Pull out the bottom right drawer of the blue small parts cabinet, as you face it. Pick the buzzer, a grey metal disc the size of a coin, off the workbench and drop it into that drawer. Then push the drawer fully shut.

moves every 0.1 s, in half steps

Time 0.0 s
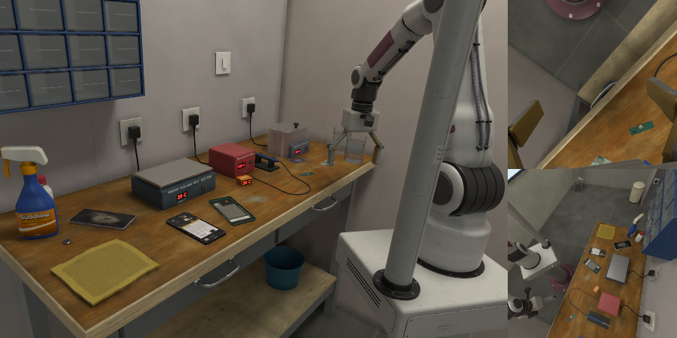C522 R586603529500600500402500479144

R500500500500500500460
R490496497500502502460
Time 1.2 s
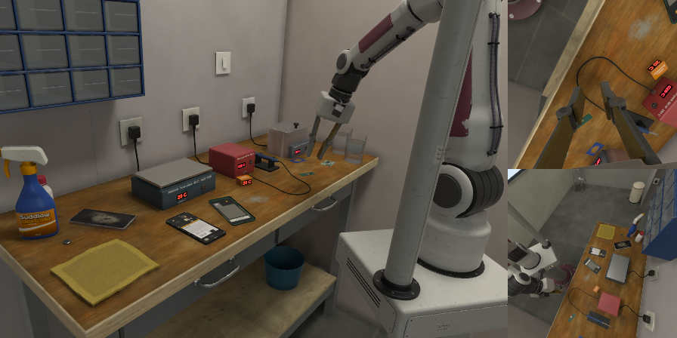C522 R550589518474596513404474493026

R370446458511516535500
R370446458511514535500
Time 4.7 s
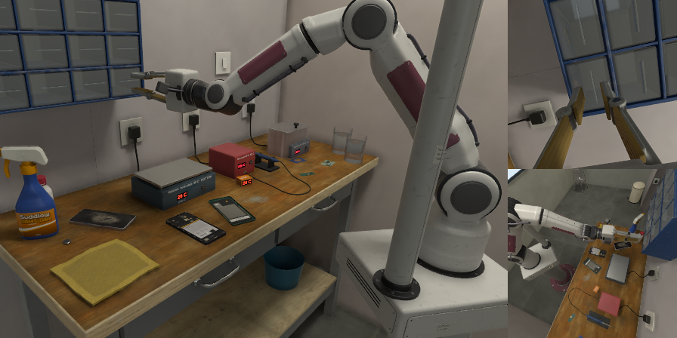C522 R426541498415500552500400500026

R469498526
R476500519
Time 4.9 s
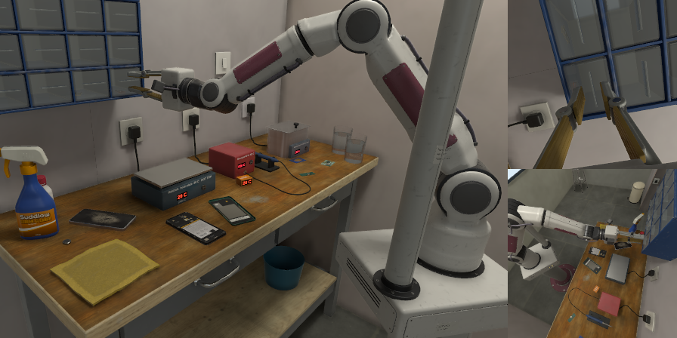C522 R424541501415500552500400500026

hold
hold
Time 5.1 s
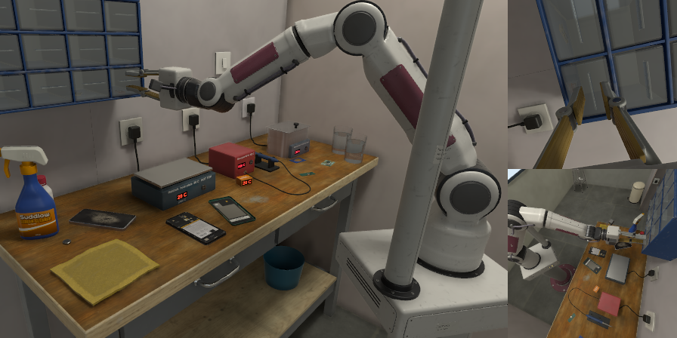C522 R422541502415500552500400500026

R498500502
hold
hold
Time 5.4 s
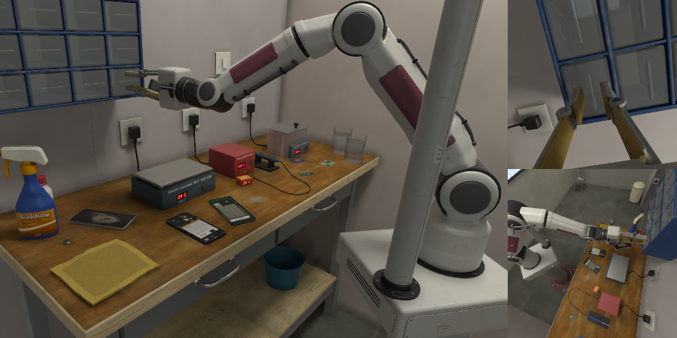C522 R422541502415500552500400500026

R500500500500500500474
hold
hold
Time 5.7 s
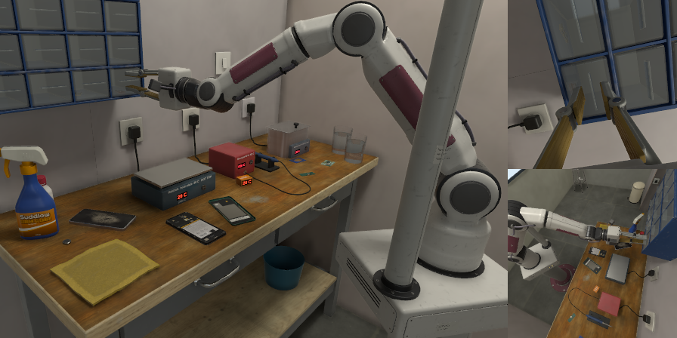C522 R422541502415500552500400500024

hold
hold
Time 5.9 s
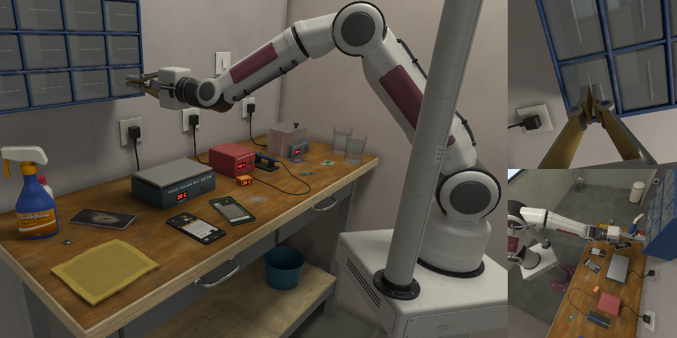C522 R422541502415500552500400500002

R500500500
R504500498
R509500493
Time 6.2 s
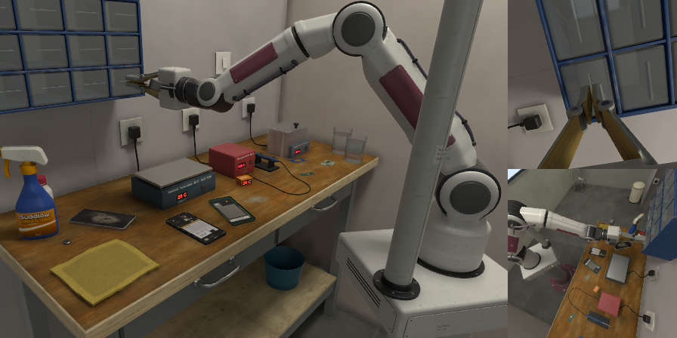C522 R422541502415500552500400500003

R520500483
R529500476
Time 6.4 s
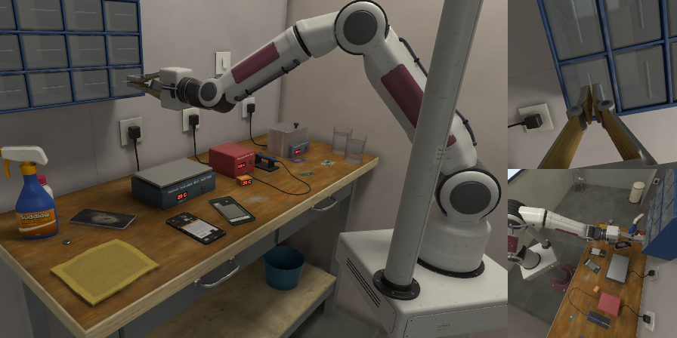C522 R423541501415500552500400500003

R540500467
R549500459
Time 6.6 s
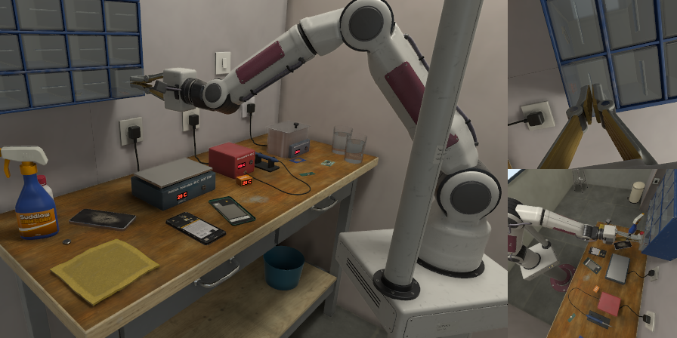C522 R427541498415500552500400500003

R557500454
R560500452
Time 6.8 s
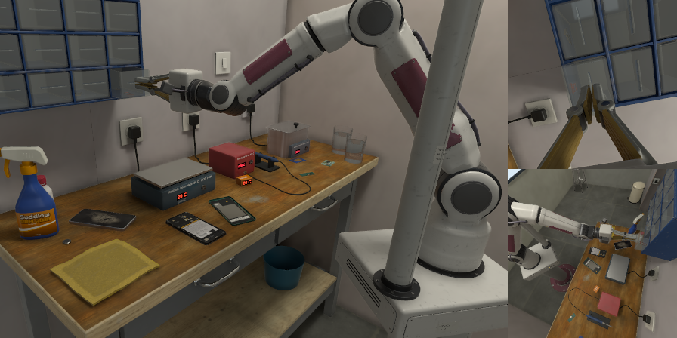C522 R431541495415500552500400500003

R558500452500498500500
R555500457
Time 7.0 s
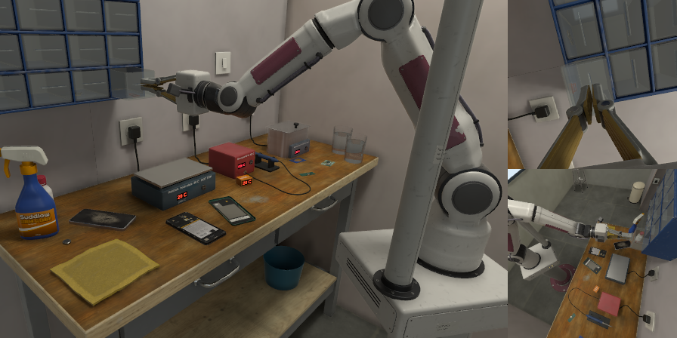C522 R436541491415500552500400500003

R546500464
R537500471
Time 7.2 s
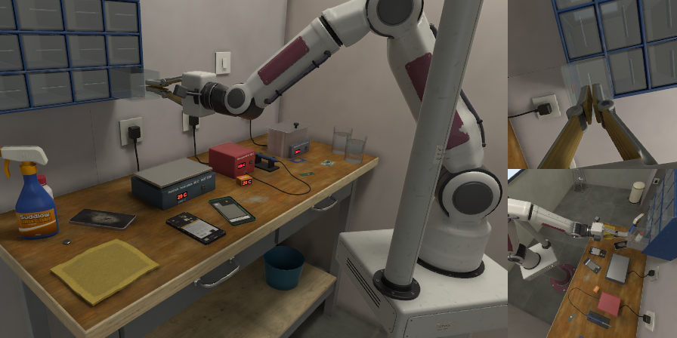C522 R440541488414500552500400500003

R526500481
hold
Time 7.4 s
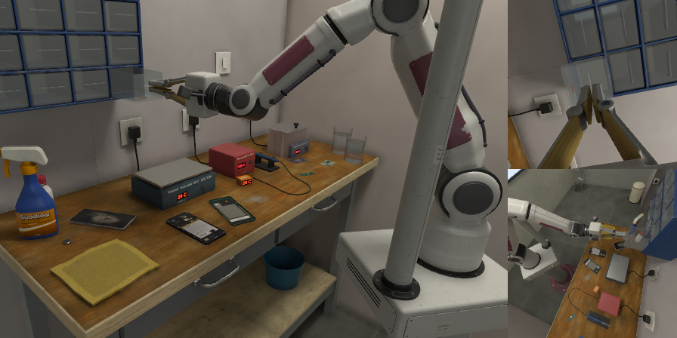C522 R442541486414500552500400500003

hold
R502500500
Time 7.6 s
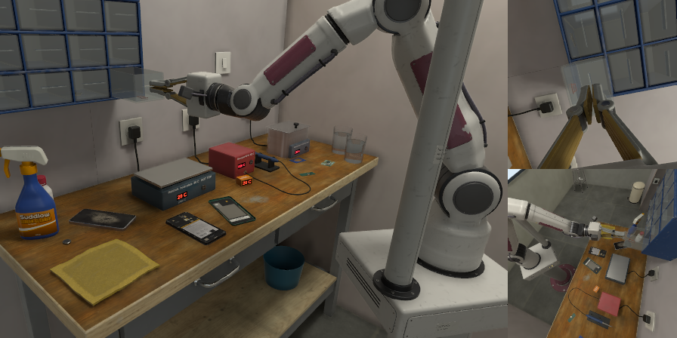C522 R442541486414500552500400500003

hold
hold
R500500500500500500532
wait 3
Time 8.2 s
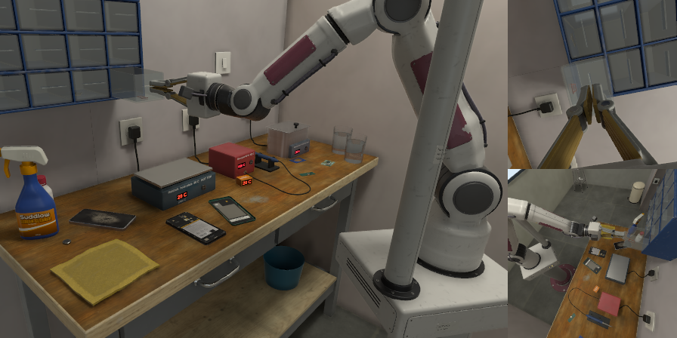C522 R442541486414500551500400500003

hold
hold
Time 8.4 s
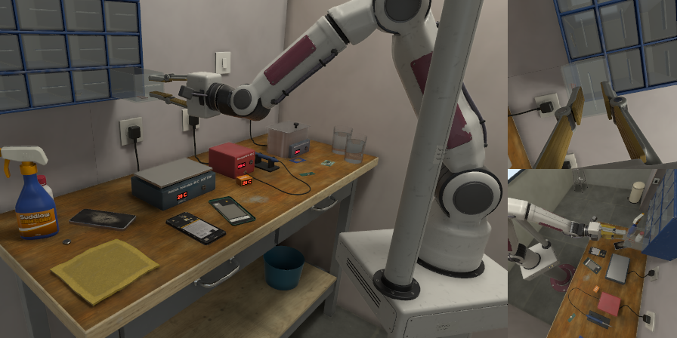C522 R442541486414500552500400500038

R500500500
hold
R507500495
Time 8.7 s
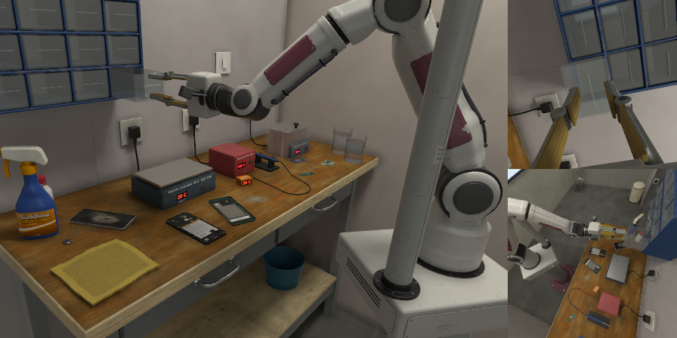C522 R442541486414500552500400500038

R520500483
R531502472503496496500
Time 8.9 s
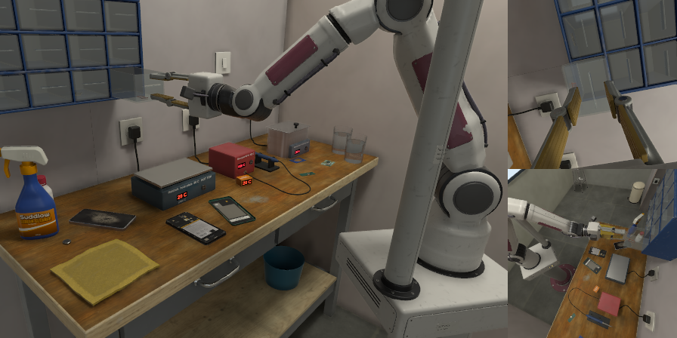C522 R444541485414500551500400500038

R531504462509492489500
R523512457516486482500
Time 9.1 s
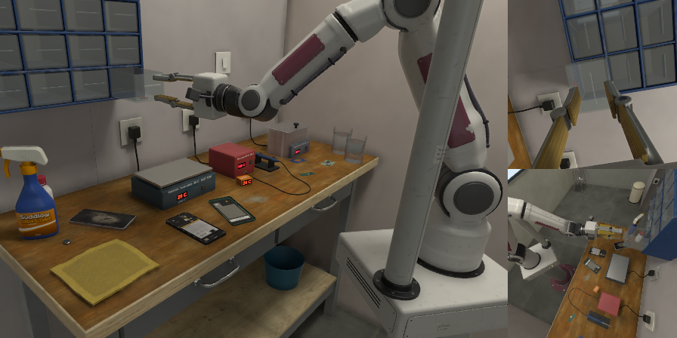C522 R446541482413501550497400497038

R508520453519480475500
R496528452522476471500
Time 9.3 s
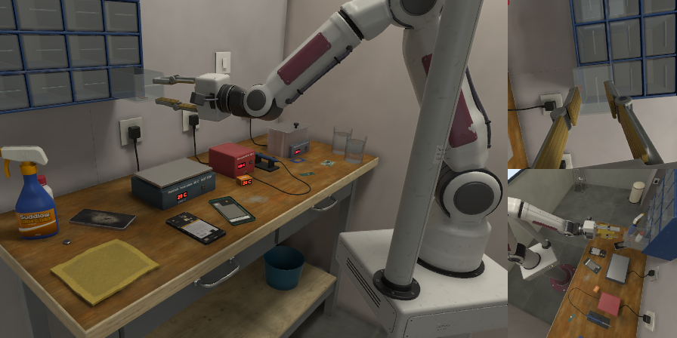C522 R447543478411505545491401492038

R484534452524472469500
R476540453526472466500
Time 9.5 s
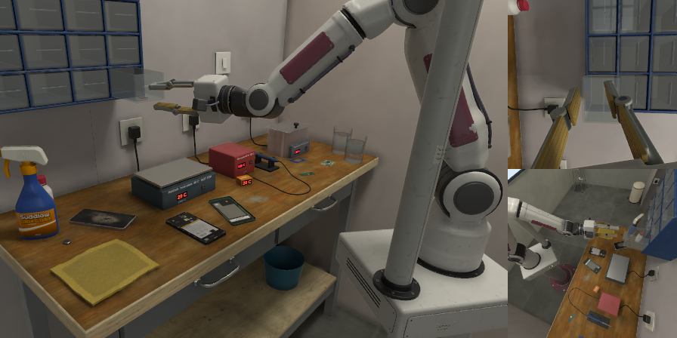C522 R446546474408510539483403484038

R470542453526472466500
R466546454526472466500
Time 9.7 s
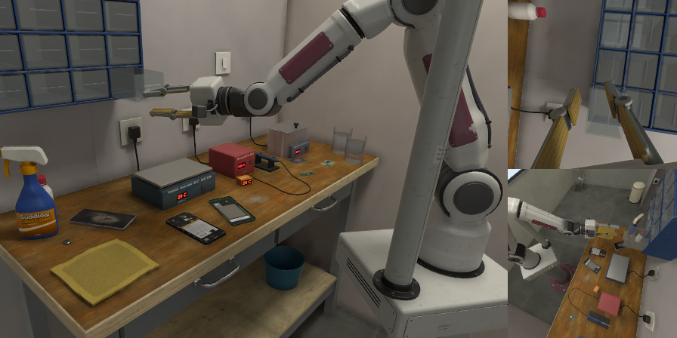C522 R443549470407516533476406475038

R464546454526472466500
R460548455528472466500
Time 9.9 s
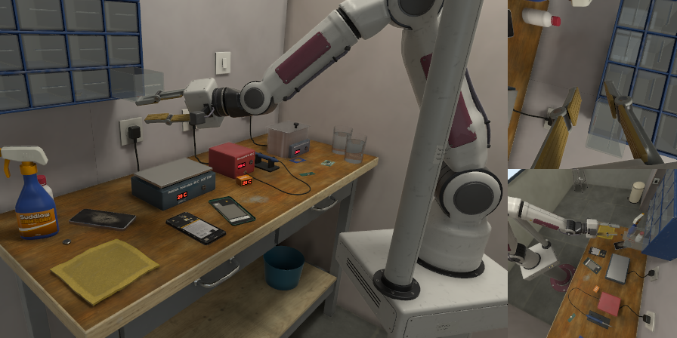C522 R440553467406522527470411467038

R458550453528472466500
R458552453528472466500
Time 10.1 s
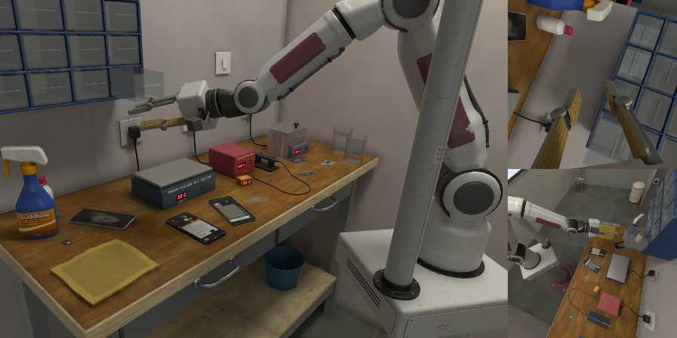C522 R437557463407528522464417458038

R456552453526472466500
R456552453526474466500
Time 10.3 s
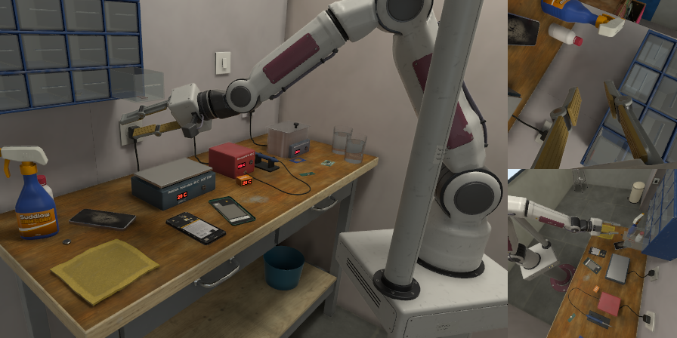C522 R433561459408536518461424449038

R454554454526474466500
R454556454526474466500
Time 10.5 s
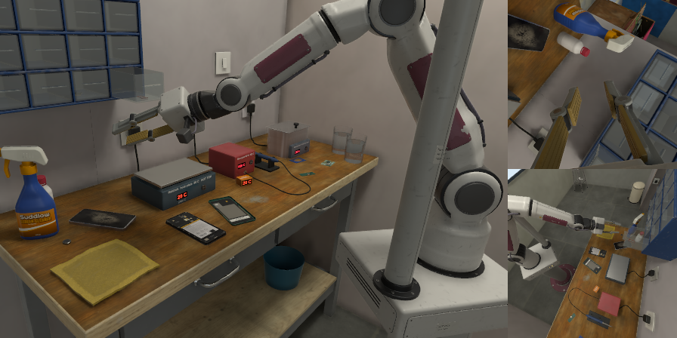C522 R430565456411543514458431441038

R452556454526472466500
R452556456526472468500
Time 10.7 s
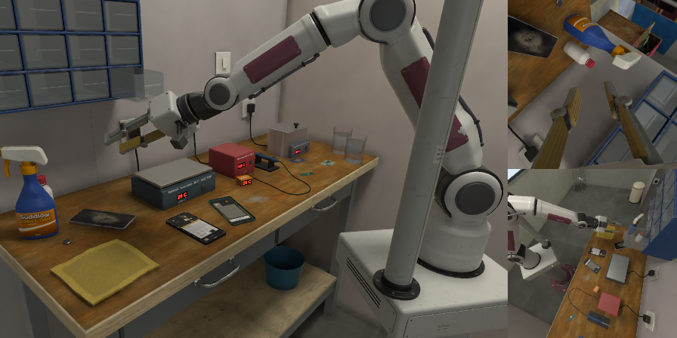C522 R426570452414550511456440433038

R452558456526472468500
R454560457526472468500
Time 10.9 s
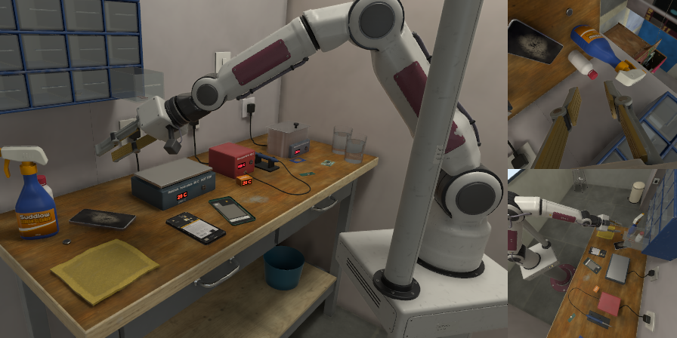C522 R422574449418557509457449426038

R454562455526470468500
R454562457524468469500
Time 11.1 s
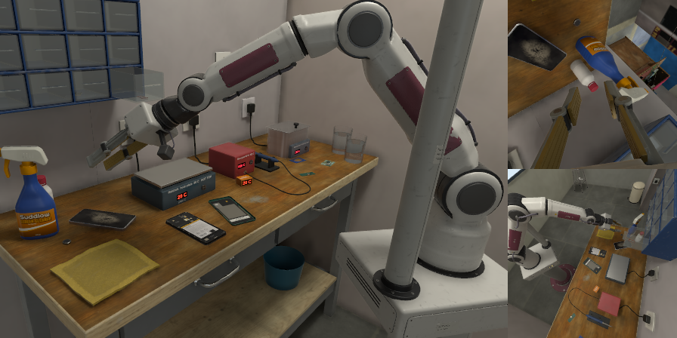C522 R418579446423563507459458419038

R454564459524468469500
R455566461524468469500
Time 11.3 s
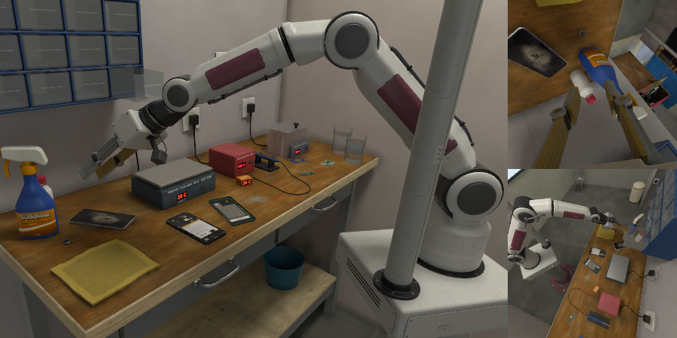C522 R415584443428569504463467413038

R455568463526470470500
R457572465527470472500
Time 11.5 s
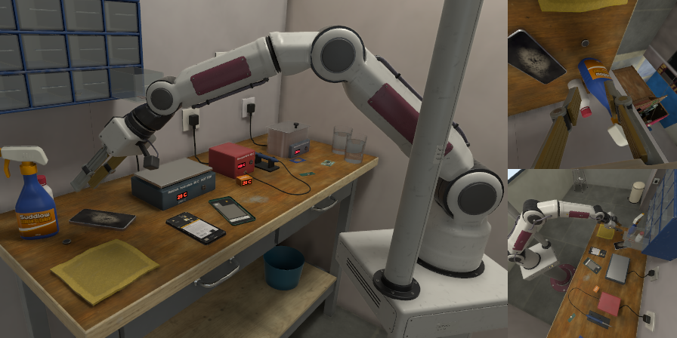C522 R411589440434575504468477408038

R458576469527470472500
R460578473527472474500
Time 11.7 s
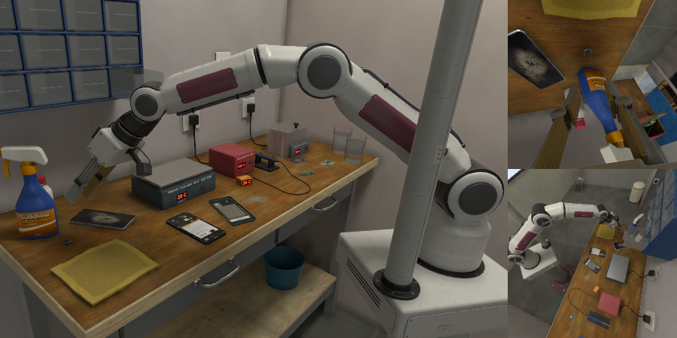C522 R408595437439579504475486404038

R463578479525474477500
R470572486520478483500
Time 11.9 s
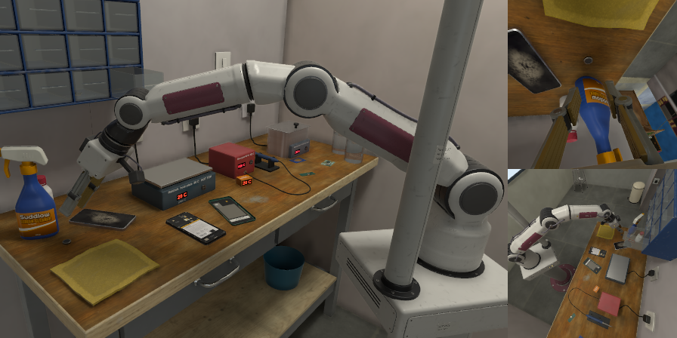C522 R405601435445583506481494402038

R475566493515484488500
R481550496509490495500
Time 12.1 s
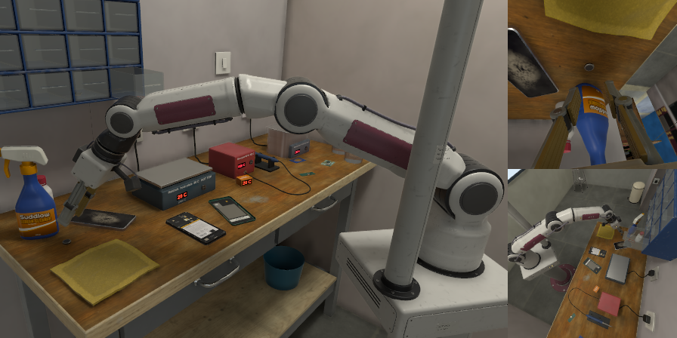C522 R403607435447585507485498401038

hold
R494512499502498500500
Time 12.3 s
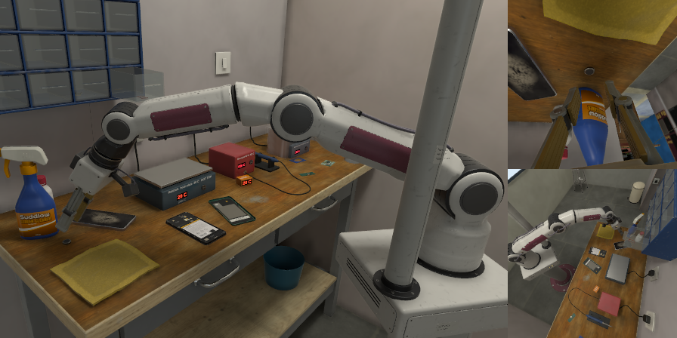C522 R402609435447585507486500401038

hold
hold
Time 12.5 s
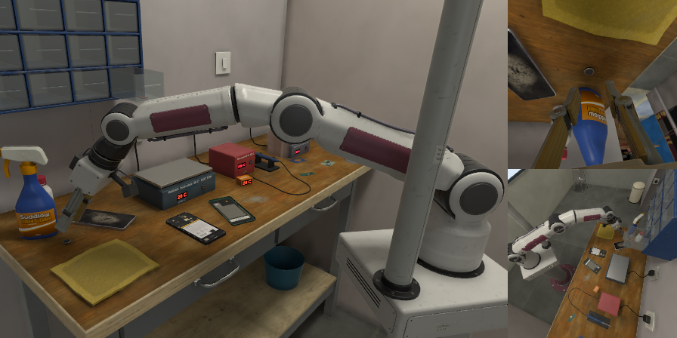C522 R402609435448585507487500401038

hold
R496514502
R493526505
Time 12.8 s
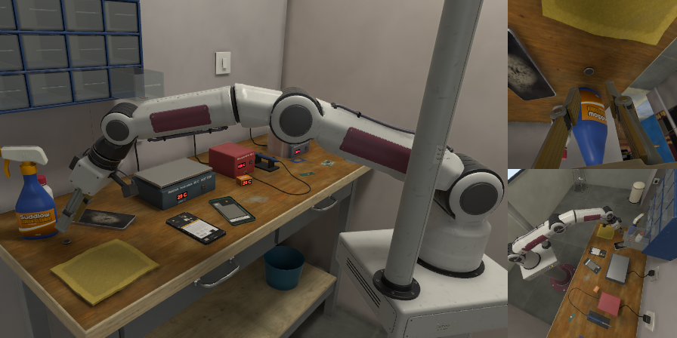C522 R402609435447585507487500401038

R489542505
R485546506
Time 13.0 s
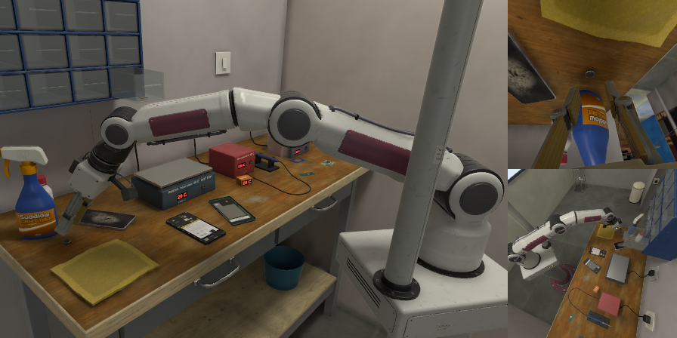C522 R401612435448585507487500401038

R484546504
R486540504
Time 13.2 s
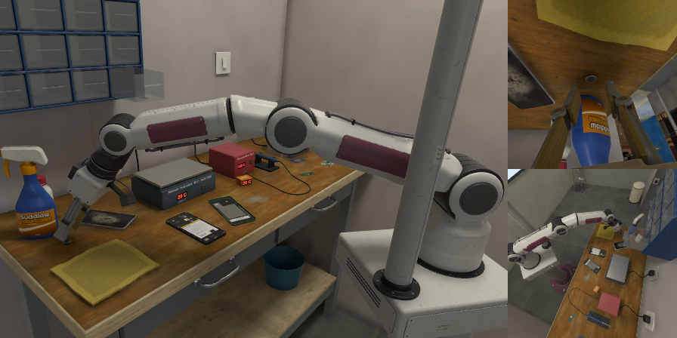C522 R400616436448585507487500401038

R490532501
R492524501
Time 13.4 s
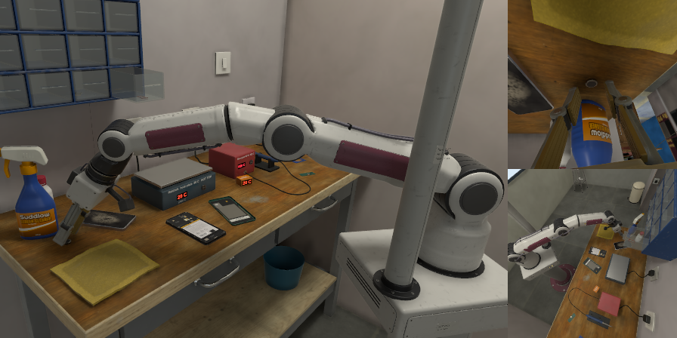C522 R399619436448585507487500401038

R494514501
hold
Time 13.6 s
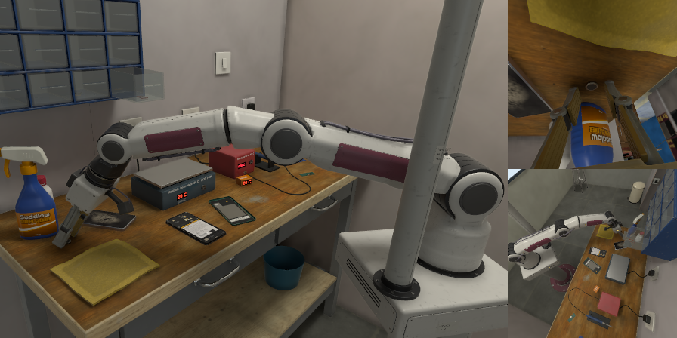C522 R398621436448585507487500401038

hold
hold
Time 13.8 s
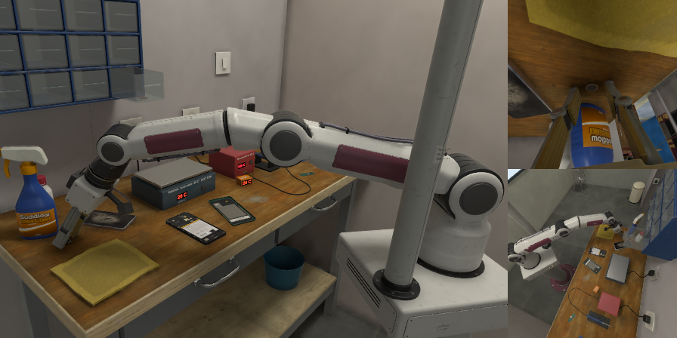C522 R398621436447585507487500401038

R500504500
hold
R500506500
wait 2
R500506500500500500490
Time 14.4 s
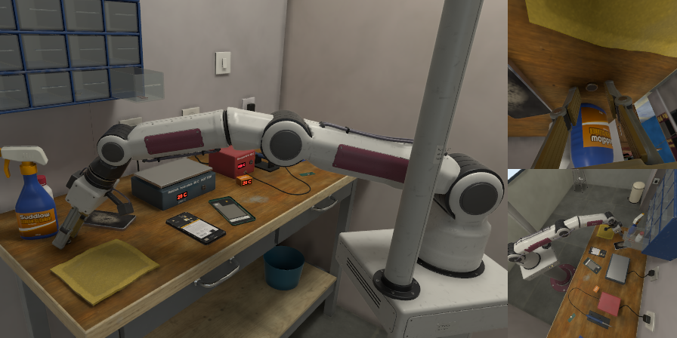C522 R398621436447585507487500401038

R500506500500500500490
R500506500500500500490
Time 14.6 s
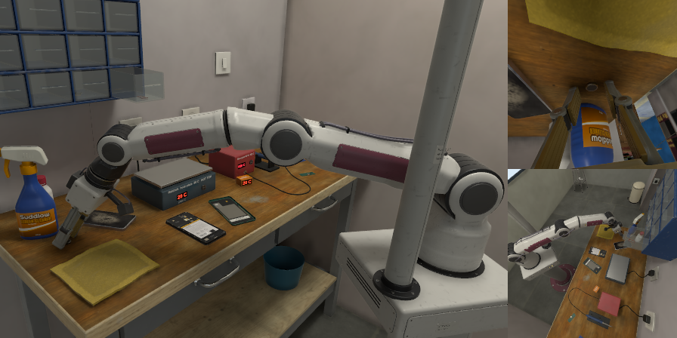C522 R398621436447585507487500401037

hold
R500506500500500500482
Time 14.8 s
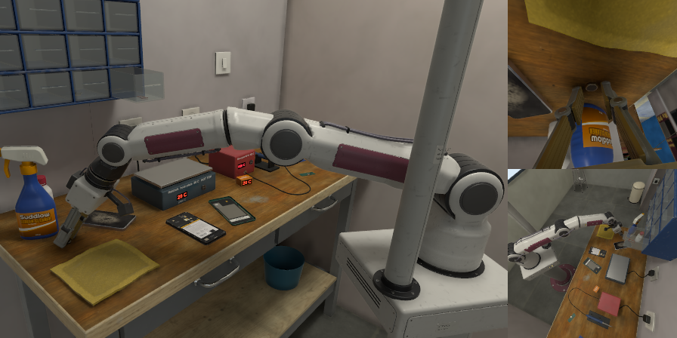C522 R398621436447585507487500401028

hold
hold
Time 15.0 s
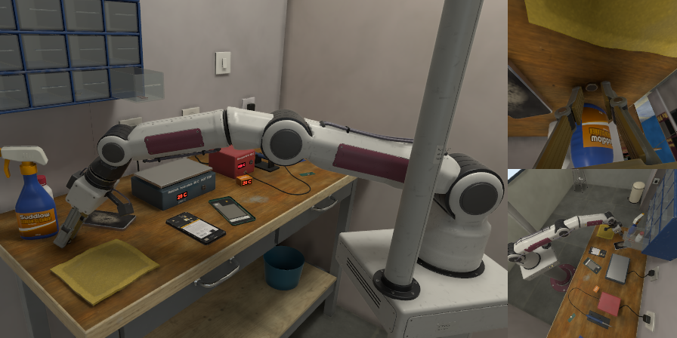C522 R398621436447585507487500401027

hold
hold
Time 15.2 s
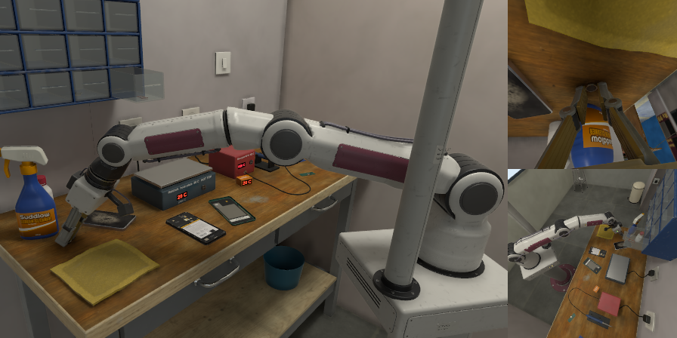C522 R398621436447585507487500401018

R500504500
R502498500
R506488499
R512474498500500498490
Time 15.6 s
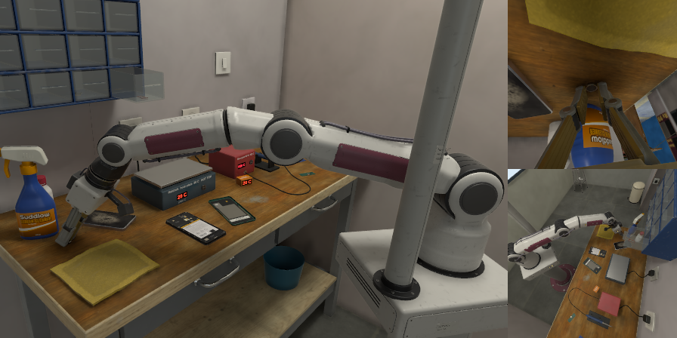C522 R398621436447585507487500401018

R516458498
R518450498
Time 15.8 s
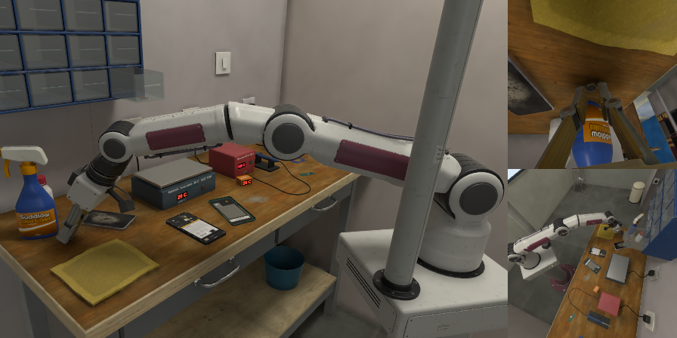C522 R399618436448585507487500401018

R518450498500500500500
R514460498
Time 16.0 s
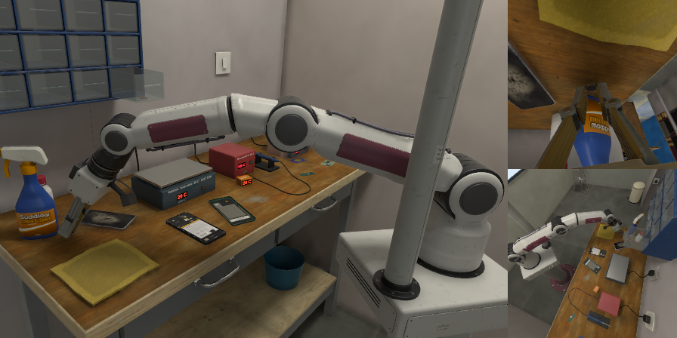C522 R401614436448585507487500401017

hold
hold
